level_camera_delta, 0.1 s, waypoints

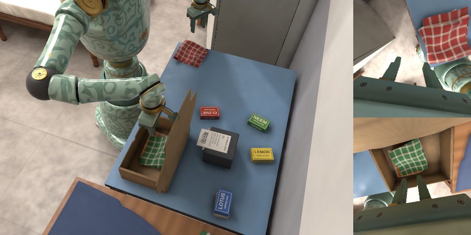R -76 878 558, -1 100 0, -35 -1 -94, 24. L 105 978 1198, -1 100 0, -82 -1 -58, 52. Base. Camera 1063, 0 83 56, 100 0 0

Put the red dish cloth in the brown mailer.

R500501499501500500500 L493503481500476500500 B500500500
